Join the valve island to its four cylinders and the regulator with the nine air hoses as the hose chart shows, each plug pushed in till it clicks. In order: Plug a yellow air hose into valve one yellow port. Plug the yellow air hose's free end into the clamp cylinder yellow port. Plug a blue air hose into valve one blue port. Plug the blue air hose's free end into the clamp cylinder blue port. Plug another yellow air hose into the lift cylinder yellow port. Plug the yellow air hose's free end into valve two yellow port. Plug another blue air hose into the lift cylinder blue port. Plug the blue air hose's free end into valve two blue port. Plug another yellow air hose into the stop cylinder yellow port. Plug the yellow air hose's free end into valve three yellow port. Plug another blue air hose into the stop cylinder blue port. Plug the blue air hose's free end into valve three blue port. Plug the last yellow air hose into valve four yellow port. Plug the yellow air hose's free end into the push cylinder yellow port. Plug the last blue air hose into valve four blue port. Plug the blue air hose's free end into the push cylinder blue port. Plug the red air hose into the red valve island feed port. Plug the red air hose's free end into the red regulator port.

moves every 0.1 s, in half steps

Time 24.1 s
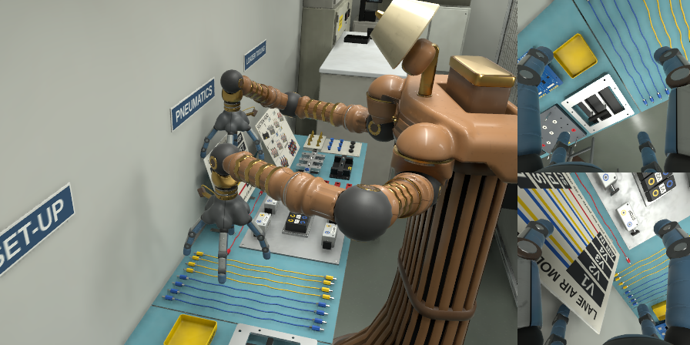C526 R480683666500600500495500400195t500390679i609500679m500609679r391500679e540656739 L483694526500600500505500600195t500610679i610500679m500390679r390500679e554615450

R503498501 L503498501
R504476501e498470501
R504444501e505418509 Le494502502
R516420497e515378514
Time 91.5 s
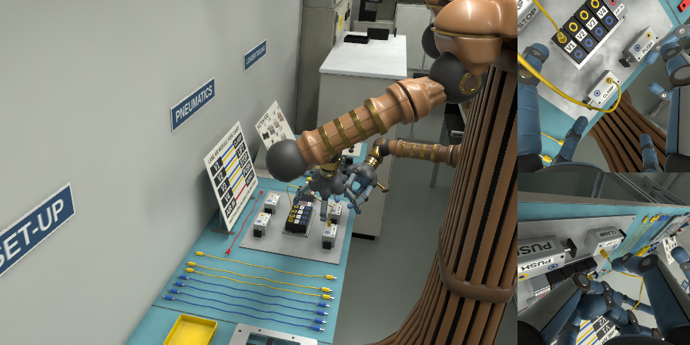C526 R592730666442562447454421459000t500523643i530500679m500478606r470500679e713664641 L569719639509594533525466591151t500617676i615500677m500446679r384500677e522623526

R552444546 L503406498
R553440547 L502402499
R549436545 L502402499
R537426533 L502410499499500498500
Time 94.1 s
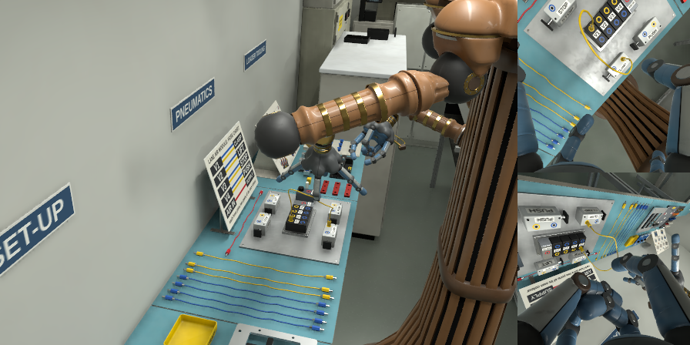C526 R605690678442561446454421459000t500523642i530500679m500478606r470500679e720659643 L557694617507597524528475593103t500587679i646500657m500465666r353500657e515600509

L451514406486502504500t500485500m500511494e503450437
R500500496 L451514406486504504500t500484500m500510498e507454439
R490500476500502500500 L451516406488504503500t500487500m500511499e511456442
R478500453502504499500 L451516406488504503500t500488500m500511500
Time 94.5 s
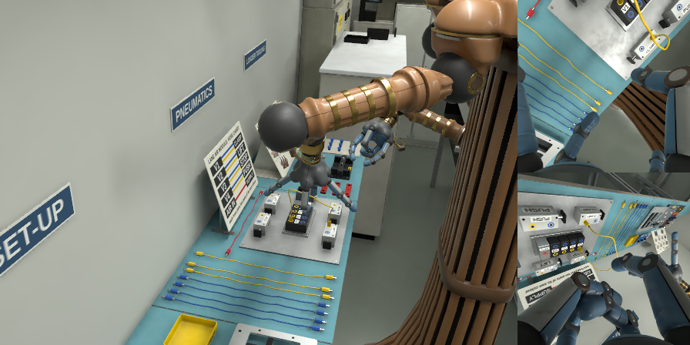C526 R603690675442562447453421460000t500523644i530500679m500478606r470500679e720659642 L546698597505599516531484594071t500568679i646500657m500478663r354500657e516590495

R465500432502506499500 L452514403486502504500t500488500m500505500
R458500418502506499500 L452514403487502506500t500488500m500505500
R453500409502506499500 L452520407489504505500t500488500
R452500407502508499500 L452528412488504503500t500488500
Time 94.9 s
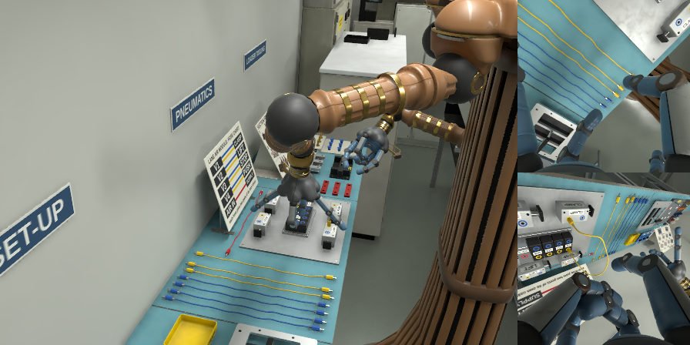C526 R593691657440563450451422461000t500523642i530500679m500478606r470500679e722656636 L535702576502600507534493594049t500553679i646500657m500484663r354500657e520581483

R452500407502508499500 L459546419488502503500t500488496
R452500407502508499500e496498472 L465566432490502504500t500488490
R452502407502508499500e490502473 L477586455492502503500t500490488
R450500408502508499500e488504477 L487598475t500489489
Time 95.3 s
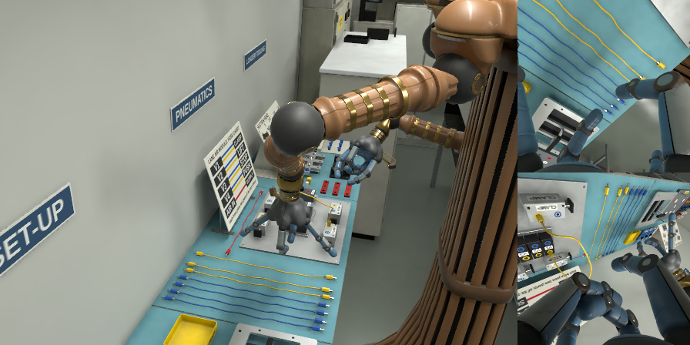C526 R582691637438565455447424463000t500523643i530500679m500478606r470500679e722656630 L527718563501600500535499594033t500537667i646500657m500484663r354500657e522584479

R450500408502506499500e483510480 L496604490t500487494
R452502407502506499500e477512479 L502604499t500489497e512586516
R452502407502508499500e474516476 L506598501t500492499e531602500
R453500409502508499500e469518477 L506590501t500494500e534594498
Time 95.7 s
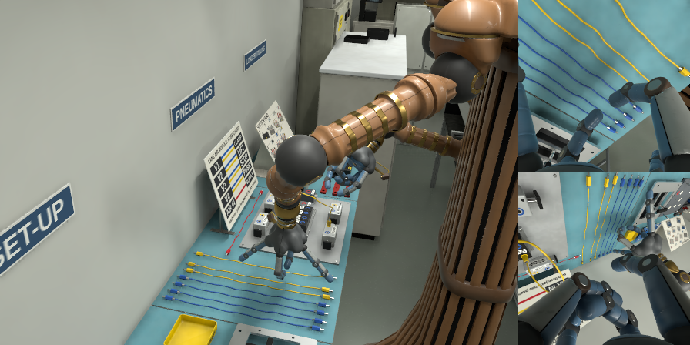C526 R570692617437566459444425465000t500523642i530500679m500478606r470500679e717658626 L527741562502600500535500594019t500523663i646500657m500484663r354500657e526602481

R456500414502506499500e468522498 L506574501t500495500e521568508
R460500424502506499500e467530534 L504554502t500495500e513542513
R466502438500504500500e467532546 L502528503t500499499m500500499
R476502454500504500500e472524522 Lt500497498i498500502m500505497r501500501
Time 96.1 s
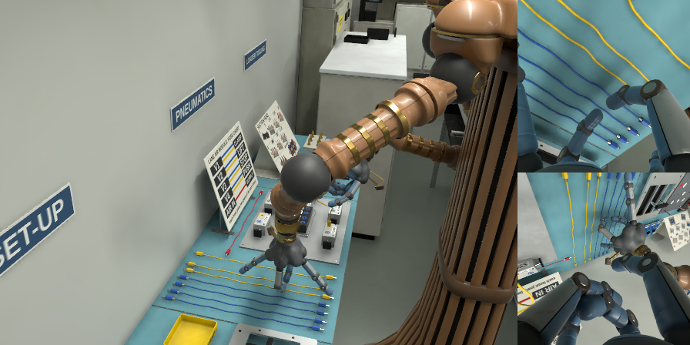C526 R561692601436567462442426466000t500523643i530500679m500478606r470500679e710664630 L527751562501600500535500594014t500519663i646500657m500485663r354500657e529613483

R490500476 Lt500498500i500500501m500499500r501500500
Lt500498499i499500501m500503498
Lt500495497i496500503m500507495r503500503
R503498501 Lt500499501i501500499m500498501r495500496
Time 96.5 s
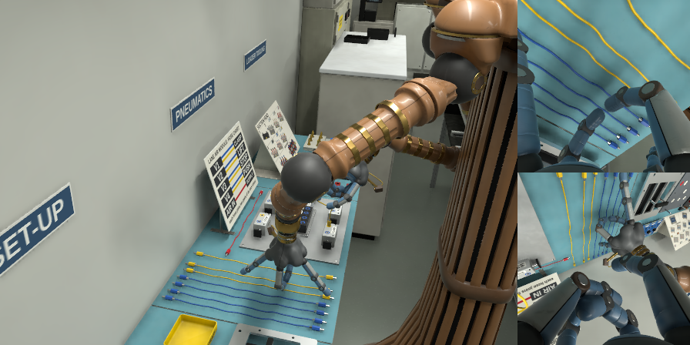C526 R560692599436567463442426467000t500523643i530500679m500478606r470500679e708665630 L527751562501600500535500594005t500514660i641500662m500490659r359500662e529613483

L501498502i505500496r495500496
Li505500496
R503500505 L500498504i503500497
R504502507 L500498504r499500499
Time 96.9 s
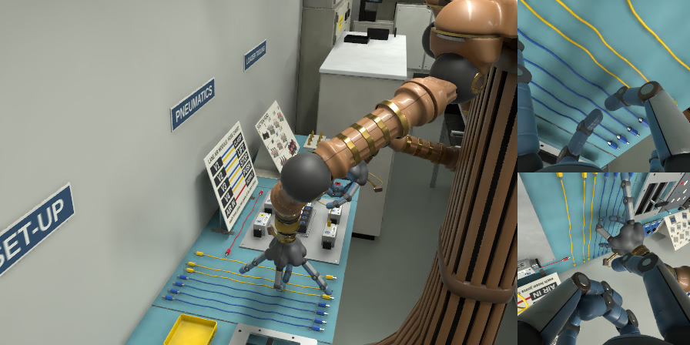C526 R560692599436567463442426467000t500523643i530500679m500478606r470500679e708665630 L527751562501600500535500594012t500516663i644500659m500484663r355500658e529613483

L502498503
Li503500497
Li504500496
hold
L501504502
L503518501e518532496
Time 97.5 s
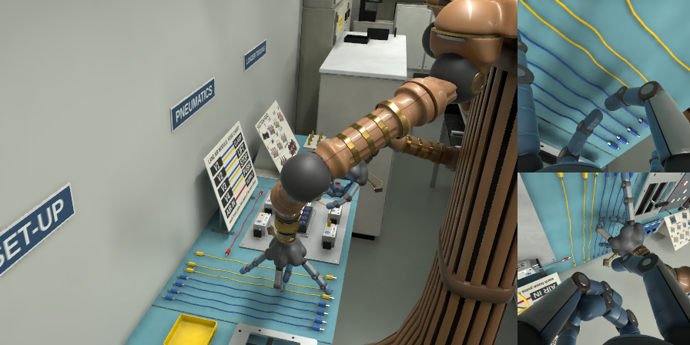C526 R560693600436567463442426467000t500523642i530500679m500478606r470500679e708665630 L527751562501600500535500594012t500516663i643500660m500484663r354500658e529613483

L506532501e531550490
R503498501 L506540501e525546499
L503538501499502503500e512530509
L503532501e507522512
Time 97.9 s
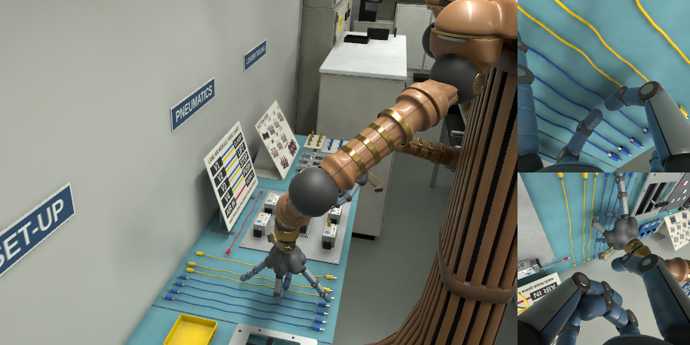C526 R560692599436567463442426466000t500523643i530500679m500478606r470500679e708665630 L527759562500600500536500593012t500516663i643500660m500484663r354500658e534622483

L503526501
L503524501500500500500
L503520501
hold
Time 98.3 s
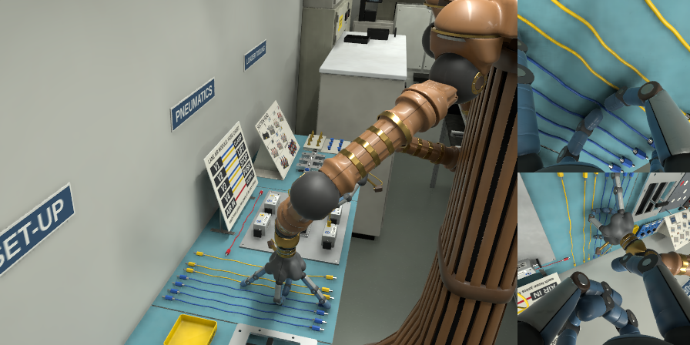C526 R560693600436567463442426467000t500523643i530500679m500478605r470500679e708665630 L528765562501600500536500593011t500515662i643500660m500484662r354500658e535625485

hold
L502502499
hold
Lt500497501i503500497m500503501
Lt500496501m500504501
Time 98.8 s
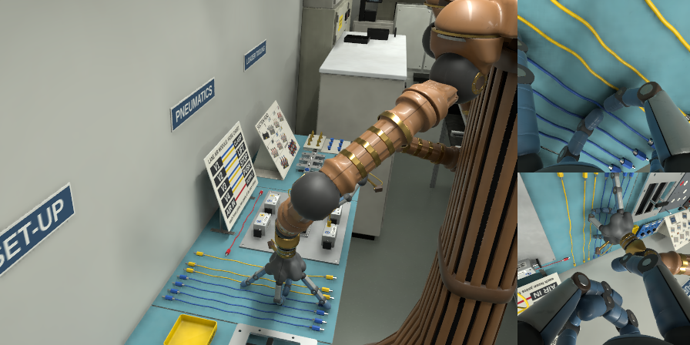C526 R560693600436567463442426467000t500523643i530500679m500478606r470500679e708665630 L528765562500600500536500593007t500513662i643500661m500486662r354500658e535625485

Lt500496501m500504501
Lt500496501m500504501
Lt500496501m500504501
Lt500496501m500504501
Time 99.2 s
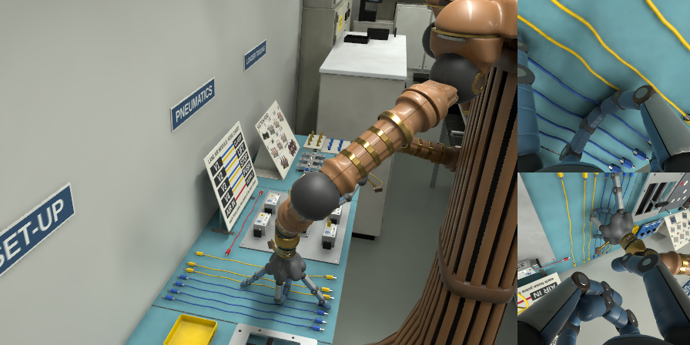C526 R560693600436567463442426467000t500523642i530500679m500478605r470500679e708665630 L528765562500600500536500593000t500508663i642500661m500491663r354500658e535625485

Lt500495496i503500498m500508494r502500502
Lt500487488i499500500m500520482r505500505
Lt500480481i495500504m500530470r507500506
Lt500480481i492500506m500530470r508500507
